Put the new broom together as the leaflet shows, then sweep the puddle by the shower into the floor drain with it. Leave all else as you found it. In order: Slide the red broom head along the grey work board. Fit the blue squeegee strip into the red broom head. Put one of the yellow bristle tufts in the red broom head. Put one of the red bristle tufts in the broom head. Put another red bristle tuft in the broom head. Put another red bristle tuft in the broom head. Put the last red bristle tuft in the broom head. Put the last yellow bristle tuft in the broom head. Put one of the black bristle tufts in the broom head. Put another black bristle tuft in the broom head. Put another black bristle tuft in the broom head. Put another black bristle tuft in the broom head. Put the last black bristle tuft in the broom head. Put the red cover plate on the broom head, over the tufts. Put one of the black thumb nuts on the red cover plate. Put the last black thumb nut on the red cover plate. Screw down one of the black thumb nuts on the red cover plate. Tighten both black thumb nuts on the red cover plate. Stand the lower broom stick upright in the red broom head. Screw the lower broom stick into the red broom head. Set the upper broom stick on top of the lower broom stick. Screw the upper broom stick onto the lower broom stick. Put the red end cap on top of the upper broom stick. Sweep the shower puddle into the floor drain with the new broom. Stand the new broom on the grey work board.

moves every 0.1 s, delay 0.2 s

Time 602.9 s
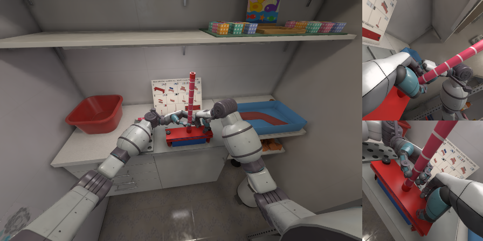C542 R533643387500600500448500585039t522527653i530586654m506588654e594647282 L514626383577500437437500423020t521460652i529419654m505420653e413632293 E492542

Li501501501
Rm500501500 L498501504m500499501
L486501513500500501500m500498501
Ri500504501 L473500523501499502500
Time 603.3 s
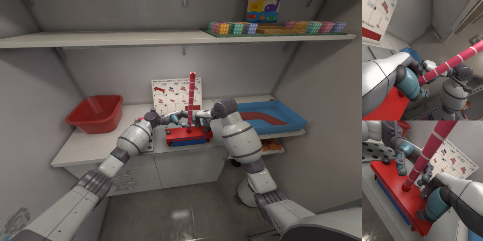C542 R533643387500600500448500585039t521527653i530585654m506588654e594648282 L514626383577500437437500423038t522472653i530413655m506414654e413632293 E492542

Rt500500501 L461498531503497504500
R500512501 L458498531505494507500m500501500
R500501501 L461497526507492511500e471481503
R501485501500500500500 L468498519509490513500e466484496
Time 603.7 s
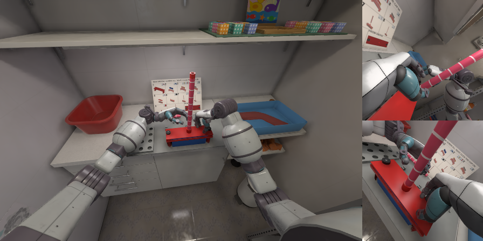C542 R533642387500600500448500585039t522528653i530586654m506589654e594648282 L502625391579504439439500421038t522471653i530413655m506412655e411628296 E492542

R502464501499502503500i500503501 L472496515510489514500
R505450500498504507500t500499500 L473496512510489514500
R507457499496506512500 L473498510510489514500
R507475499495506512500 L479502507508491511500
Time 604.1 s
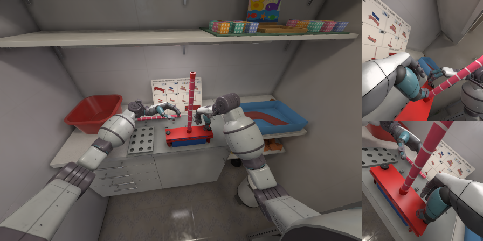C542 R534633386497600499449499586041t521527654i530589655m506589654e594646284 L490624399584526452451501413038t522471653i530413655m506413655e399621294 E492542

L490503504
hold
hold
hold
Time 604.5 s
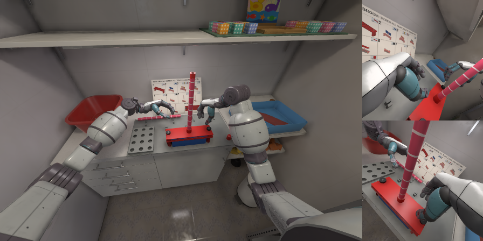C542 R535623387485599496455497589042t521527654i530589655m506589654e592644289 L483624402584540464459503409038t522471653i530413655m506413655e389618292 E492542

hold
hold
R502496500499502503500 L495500502501498503500t500498500i500504500m500503500
R504491500498504507500 L490500505502497506500i500502500m500502500
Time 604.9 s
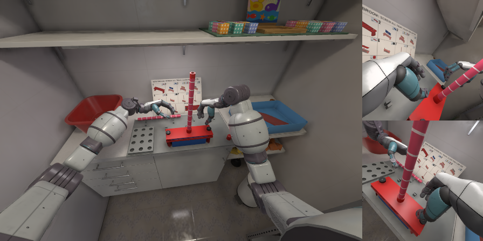C542 R535623387485599496455497589042t521527654i530589655m506589654e591644289 L483624402584540464459503409038t522471653i530413655m506413655e390618292 E492542

R507486500496506511500 L483500509504494509500t500490498i500507498m500504498
R508485499494507514500 L480504511505493511500t500498501i500501500m500501500
R509482500494508516500 L476503512505492513500t500498500i500503500m500502500
R509481500494509517500 L476502512505491514500t500493498i500506499m500504499
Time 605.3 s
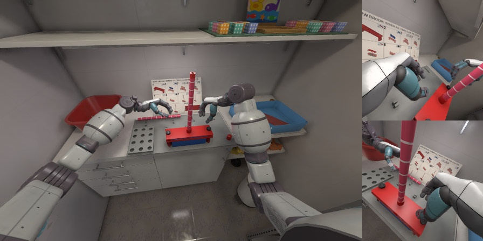C542 R537617386471595493462496592042t521527654i530589655m506589654e589645289 L477625406581551472465504406027t522465652i530419654m506417654e384614291 E492542

R509482500494509517500 L476503512506491515500t500501500i500499500m499500500
R507483499493508517500 L477504512506491515500m500498501
R506481499494508517500e494503499 L477503512506491514500m500498501
R504481499495508517500e502502496 L477505513505491514500
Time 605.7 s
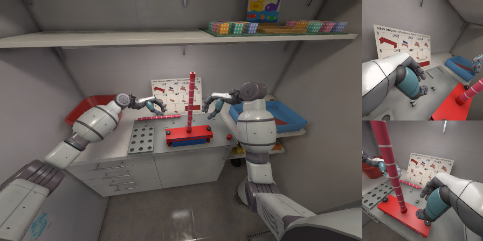C542 R539610386451586490473495596042t521527654i530589655m506589654e585646289 L468626411574566484475505403024t522464652i530420654m505418654e379609290 E492542

R503480498495507517500e498503496 L479506513504492515500
R500479498496506518500 L480506514504492515500
R497479498496506518500 L481509514503492516500e495484506
R495481498497506518500 L482514514501492516500e498486508
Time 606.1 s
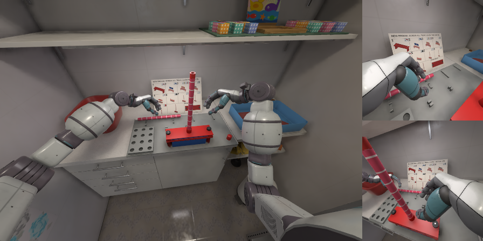C542 R539599385428569491485497599042t521527654i530589655m506589654e581648288 L458628418558581499487508401029t522467653i530417654m506417655e372601290 E492542

R492479498497505519500e484507494 L483513516501492516500
R491478497498505519500e494507490 L485514517500492516500
R489479497498505519500e499507487 L488517517499492516500
R488479496499504519500e497509485 L490519517497493516500
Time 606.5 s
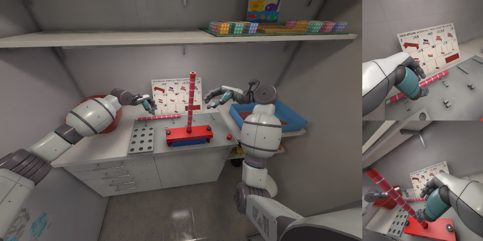C542 R537591385414550494492498600042t521527654i530589655m506589654e575650287 L451633423542591505495507400029t522467653i530417654m506417655e373597292 E492542

R487478497499504520500e495508485 L490521518497493516500
R487479497499504520500e494509484 L491522518496493516500
R486480497499504519500e493509483 L492523517496493516500
R487481497499504518500e494509484 L493521516496493515500
